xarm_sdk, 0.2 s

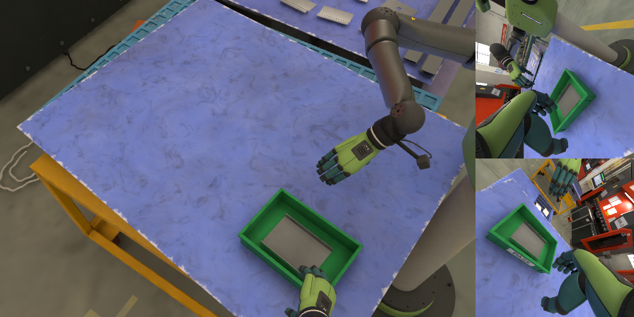R 488 94 1118, 24 -27 -93, 73 69 -1, 60, tips 15 9 124, 21 84 126, 4 85 125, -12 86 121, -27 86 109. L 584 418 1118, 39 -28 -88, 58 81 -1, 59, tips 15 -10 124, 21 -84 126, 4 -84 126, -12 -85 122, -28 -87 109. Camera 688 665 1995, 6 -56 -83, -100 -9 -1
right.set_servo_cartesian([487.5, 94.3, 1118.3, -179.2, 21.1, 133.8])
right.set_gripper_position(534)
right.move_thumb(14.8, 9.3, 124.5)
right.move_index(20.5, 84.3, 125.8)
right.move_middle(4.1, 85.0, 125.3)
right.move_ring(-12.4, 86.4, 121.5)
right.move_little(-27.0, 86.3, 109.2)
left.set_servo_cartesian([583.6, 418.3, 1117.9, -179.5, 28.8, 144.8])
left.set_gripper_position(527)
left.move_thumb(14.7, -9.6, 124.4)
left.move_index(21.0, -84.1, 125.6)
left.move_middle(3.7, -84.1, 125.5)
left.move_ring(-12.3, -84.9, 121.8)
left.move_little(-27.8, -87.0, 109.2)

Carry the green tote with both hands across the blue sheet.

right.set_servo_cartesian([473.1, 86.3, 1126.1, -180.2, 24.4, 133.5])
right.set_gripper_position(535)
right.move_thumb(14.9, 10.1, 124.5)
right.move_index(20.4, 83.8, 125.8)
right.move_middle(4.2, 84.6, 125.7)
right.move_ring(-12.4, 85.3, 121.5)
left.set_servo_cartesian([587.2, 433.3, 1126.3, -179.8, 28.6, 144.7])
left.set_gripper_position(528)
left.move_index(21.1, -84.3, 125.6)
left.move_middle(3.7, -83.8, 125.5)
left.move_ring(-12.3, -85.2, 121.8)
left.move_little(-27.7, -87.1, 109.2)
